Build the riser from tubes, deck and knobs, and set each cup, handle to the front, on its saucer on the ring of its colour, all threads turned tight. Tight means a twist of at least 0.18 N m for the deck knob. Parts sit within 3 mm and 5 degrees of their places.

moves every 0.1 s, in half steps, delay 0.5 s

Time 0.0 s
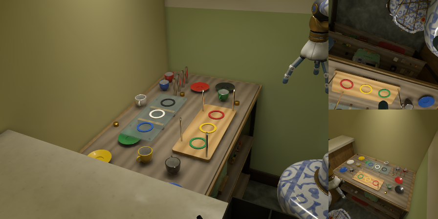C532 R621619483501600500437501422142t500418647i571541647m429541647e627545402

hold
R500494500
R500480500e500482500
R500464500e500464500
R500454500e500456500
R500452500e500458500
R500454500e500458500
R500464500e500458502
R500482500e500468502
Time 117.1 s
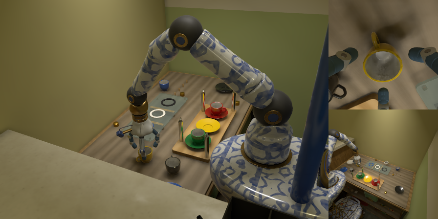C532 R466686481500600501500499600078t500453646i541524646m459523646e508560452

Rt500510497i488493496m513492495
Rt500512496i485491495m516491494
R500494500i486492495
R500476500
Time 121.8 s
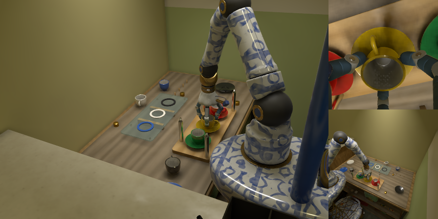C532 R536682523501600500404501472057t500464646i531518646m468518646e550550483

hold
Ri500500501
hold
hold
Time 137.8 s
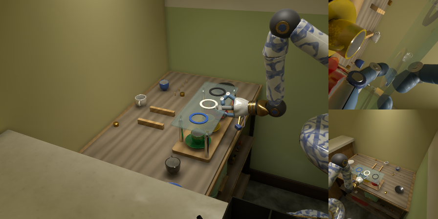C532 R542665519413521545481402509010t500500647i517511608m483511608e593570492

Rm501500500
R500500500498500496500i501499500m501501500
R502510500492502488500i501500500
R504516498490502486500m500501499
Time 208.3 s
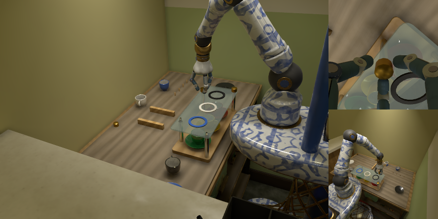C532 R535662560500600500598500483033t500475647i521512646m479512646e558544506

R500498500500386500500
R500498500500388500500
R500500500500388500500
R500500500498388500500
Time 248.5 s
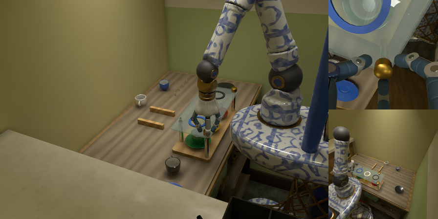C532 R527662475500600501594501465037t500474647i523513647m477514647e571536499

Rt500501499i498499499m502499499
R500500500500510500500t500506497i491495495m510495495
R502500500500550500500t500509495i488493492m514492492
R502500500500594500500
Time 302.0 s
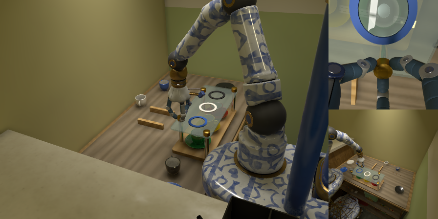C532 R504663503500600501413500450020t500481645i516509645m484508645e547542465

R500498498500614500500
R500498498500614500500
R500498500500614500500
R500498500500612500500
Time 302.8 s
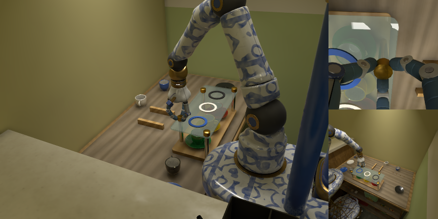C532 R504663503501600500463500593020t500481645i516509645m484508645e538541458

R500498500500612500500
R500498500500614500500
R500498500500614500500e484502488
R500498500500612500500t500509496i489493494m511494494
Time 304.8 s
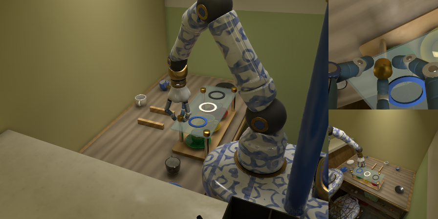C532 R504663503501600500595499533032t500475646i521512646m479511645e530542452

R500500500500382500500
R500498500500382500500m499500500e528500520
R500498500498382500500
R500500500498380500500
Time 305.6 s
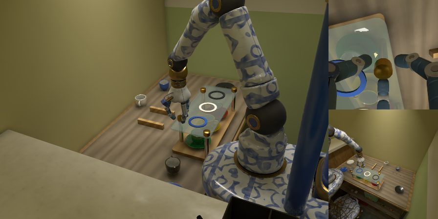C532 R505663503500600501447500585038t500473646i523514646m477513646e540541459

R500500500500382500500
R500500500500382500500
R500498500500382500500
R500498500500380500500
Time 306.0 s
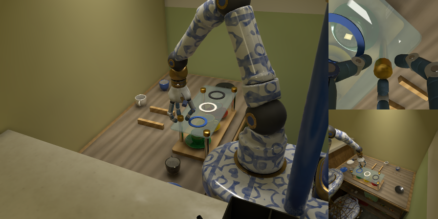C532 R504663503500600501401500511038t500473646i523514646m477513646e544542463

R500500500500380500500t500502500i498499500m502499500
R500500500500382500500t500508500i493496500m507496500
R500500500500390500500t500507500i495497500m506497500
R500500498500432500500t500507498i491495497m509495497
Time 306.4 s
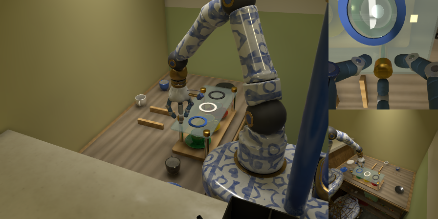C532 R504663503500600501429501430038t500473646i523514646m477513646e549543466

R500500498500476500500t500501500i499499500m501500500
Rm501500500
Rt500509496i489494495m511494495
R500500500500508500500t500519491i478487487m522488487
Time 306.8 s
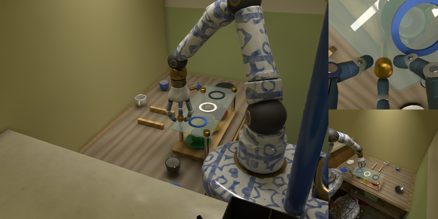C532 R504663503500600501509500400027t500479646i519511647m481511647e554545471

R500500500500548500500m521488487
R500498500500592500500
R500498500500610500500t500517491i478488486m521487486
R500498500500614500500t500520490i475487484m524485484
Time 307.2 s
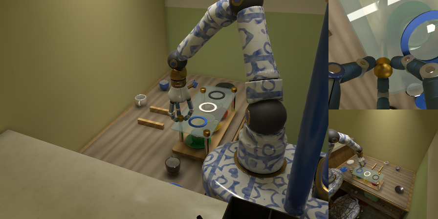C532 R504663503500600501519500402024t500480646i517510646m483509646e555545471

R500498500500614500500t500522488i472486481m526484481e484494482
R500498500500614500500t500522487i471486480m527483480
R500498500500614500500
R500498500500614500500
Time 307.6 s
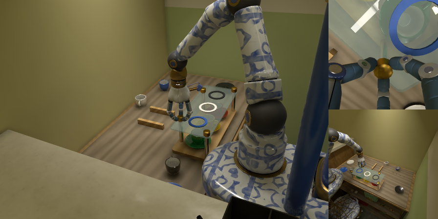C532 R504663503500600500464501407020t500482645i516508645m485509645e551544469

R500496500502614500500
R500496500502614500500
R500498500500614500500
R500498500500614500500
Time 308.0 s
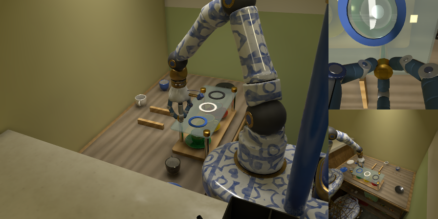C532 R505663503500600500406501467019t500482645i516509645m485509645e547542465

R500496500500612500500
R500496500502614500500
R500498500502614500500
R500498500500614500500
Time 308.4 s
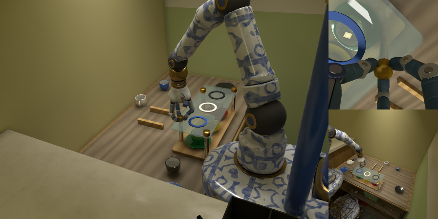C532 R505663503500600501413500550019t500483645i516509645m485509645e542542461

R500496502500612500500
R500496502500610500500
R500498500500590500500
R500498500500564500500
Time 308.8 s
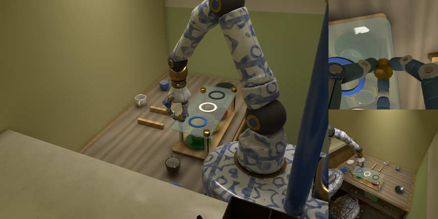C532 R504663503501600501481499598019t500483645i516509645m485509645e537541457

R500496500500554498500
R500496500500552498500e496498496
R500498500500552500500
R502496500500552500500
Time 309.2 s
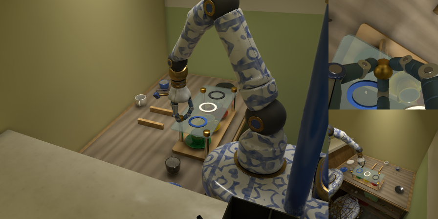C532 R504663503500600500556500583019t500482645i515509645m485509645e533542455

R500496500500552500500i472487481m527482480
R500496500500552500500
R500496500500554500500
R500496502500552500500t500521488i470489480m525480479
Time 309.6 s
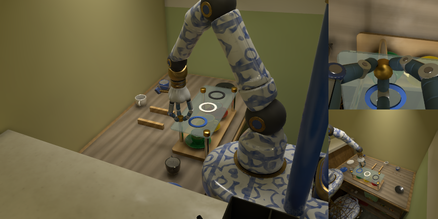C532 R504663503501600500584499554019t500482645i515508645m485509645e531542454

R500496502500538500500
R500496502500524500500i468493481m524478480
R500500500500496500500
Rm523477480
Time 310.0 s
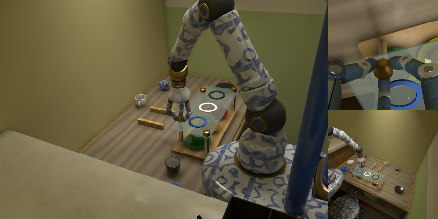C532 R504663503501600500598499518019t500483645i517506645m486511645e529542452

hold
Ri468494480m523476479
hold
R500498500500502500500
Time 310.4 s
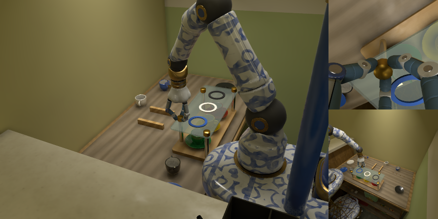C532 R504663503501600500600499502019t500483645i517506645m487511645e528542451

R500498500500512500500
R500500500500522500500
R500500500500518500500i468494481m522475479
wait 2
R500498500500480500500t500517491i479490487m520482485
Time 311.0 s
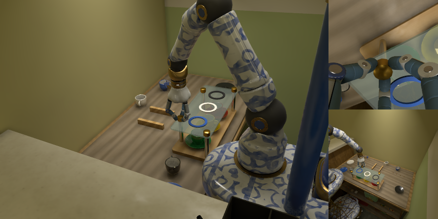C532 R504663503501600500600499504019t500483645i516507645m486511645e528542451

R500498500500462500500t500506498i493496497m506493497
R500498500500472500500t500499500i502498500m500501500
R500498500500490500500t500499500i503498500m500502500
Rt500499500i504498500m500502500
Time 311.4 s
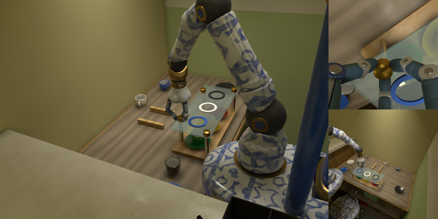C532 R505663503501600500600499495018t500482645i512512645m487510645e528542451

Rt500498499i503499499m499501499
Rt500494500i507501500m495503500
Rt500490500i511503501m490504500
Rt500492501
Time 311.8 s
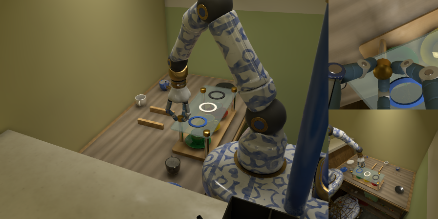C532 R505663503501600500599499513022t500481646i513514645m485510646e529542452

Ri506502501m494502501
R500492500i502500501m497500501
R500472498
R498458490500498500500t500494500i505502500m495502500
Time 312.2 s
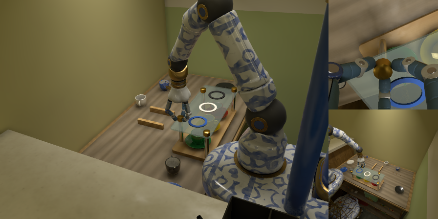C532 R504663503501600500599499513029t500476645i518513645m482513645e529542452

R494456470500496500500t500489500i510505500m491505500
R488466444500492500500t500484500i514508500m486508500
R483482416498486500500t500483500i516509500m484509500
R479498400498480500500t500482500i516510500m483510500
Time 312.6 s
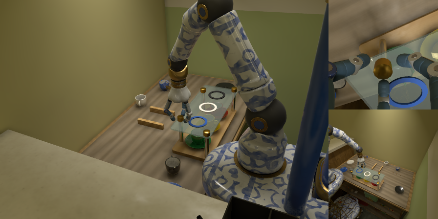C532 R504662503501600500599499513044t500470646i526515646m474515646e530541450

R479512394500480500500t500482500i517510500m483510500
R479520392500480500500t500481500i517510500m483510500
R477526394498480500500t500485500i513508500m487508500
R479532396498480500500t500491500
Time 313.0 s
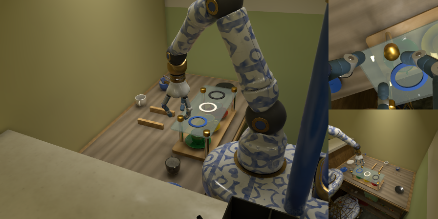C532 R502654494500600501598500518067t500458646i536520647m465520647e536536442

R479538398498480500500
R479542400498480500500
R479548402498480500500
R481556408498480502500
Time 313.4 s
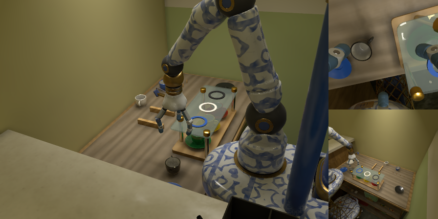C532 R497657471500600501594500533113t500435647i555532647m445532647e539534434

R485562416498482502500
R486562432498486500500
R490556458498492500500
R494540482500496502500
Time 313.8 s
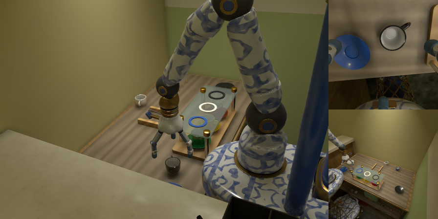C532 R492665449500600501588499547124t500429647i560535647m439535647e532536429

R498518494
R500504498
hold
hold
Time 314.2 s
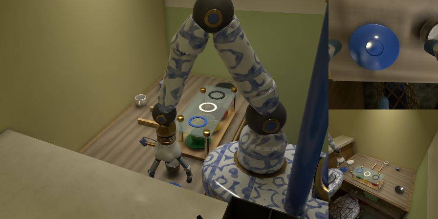C532 R489679432501600500582499558125t500429647i560535647m439535647e519542424

R500514502
R500532500
R500544500
R500548500t500504500i499499500m501499500
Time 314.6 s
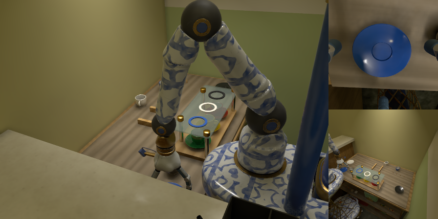C532 R489683430500600501581500558125t500429647i560535647m439535647e516544424

R500540502t500510500i494496500m506496500
R500526500t500513500i491494500m509494500
R502512500i491495500m509494500
Rt500497500i491495499m509495499
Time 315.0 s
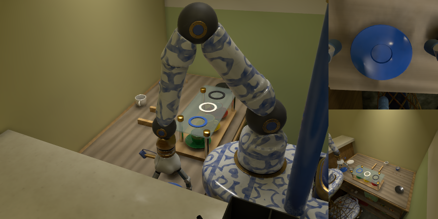C532 R488687430500600500581500558125t500429647i560535647m439535647e511548425

Ri500500499m501500500
R500500500t500495500i499500500m501500500
Rt500501500i497498500m503498500
Rt500505500
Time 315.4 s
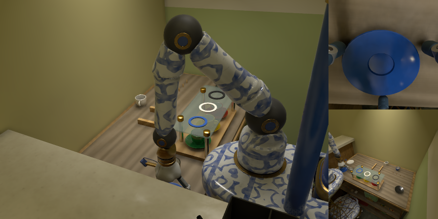C532 R488695430500600500581500558108t500439647i554531647m446531647e505553427

Rt500506500i495497500m505497500
hold
hold
R500478502
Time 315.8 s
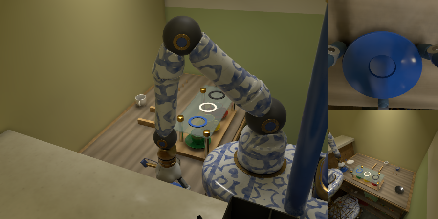C532 R489695430500600500581500558106t500435647i551530646m449530647e505553427

R502452504m504498500
R510428518
R518414536e590440517
R528414556e598444527
R536422570e594456523
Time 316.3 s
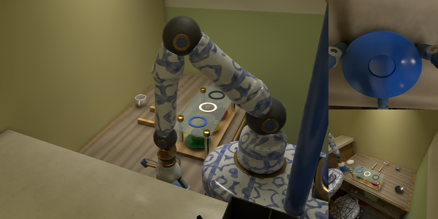C532 R489695430500600500581500558101t500439646i549528646m451528646e506551427

R539432578e584466517
R541440584
R541448588
R543454592
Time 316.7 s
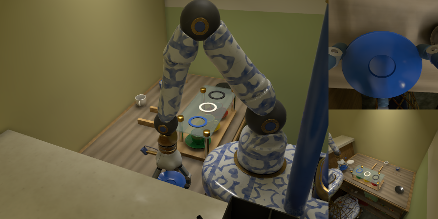C532 R491679436499600500581500558101t500439646i549528646m451528646e525539429

R545460594
R547464596
R547468598
R547474598
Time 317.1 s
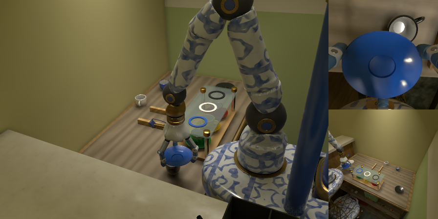C532 R500664453499600500581501558101t500439646i549528646m451528646e542533432

R547482598
R545490592
R534502570
R522510546
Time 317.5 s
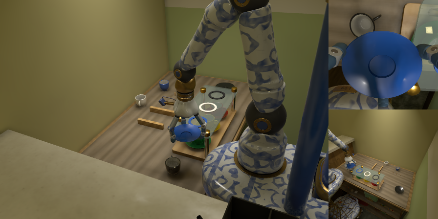C532 R511655473499600500581501558101t500439646i549528646m451528646e548532435

R510508524
hold
hold
R500500498
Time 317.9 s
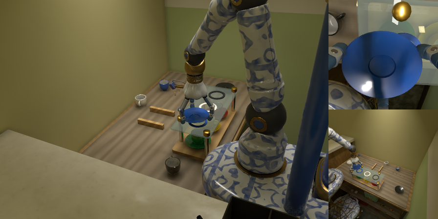C532 R521652493500600500581500558101t500439646i549528646m451528646e546533442

R500502500
R500512500
R498524498
R498532498498498500500
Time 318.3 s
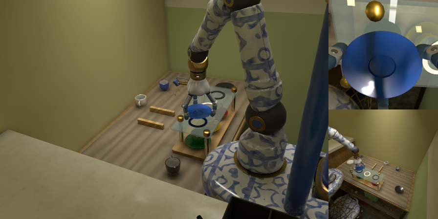C532 R523654498500600500581500558101t500439646i549528646m451528646e545534444

R500532500i495499500m504499500
R500524502
R500516500t500502500i497499500m503499500
R500508498t500501500i499499500m501499500
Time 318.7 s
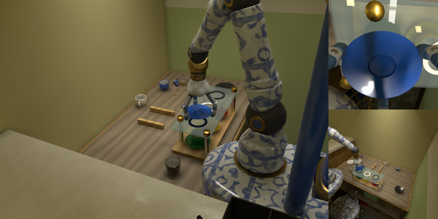C532 R523656498500600500581500558101t500439646i549528646m451528646e543535445

Rt500499500i501500500m499500500
Rt500498500i502500500
Rt500497500i502501500m498501500
Rt500497500i503501500m498501500
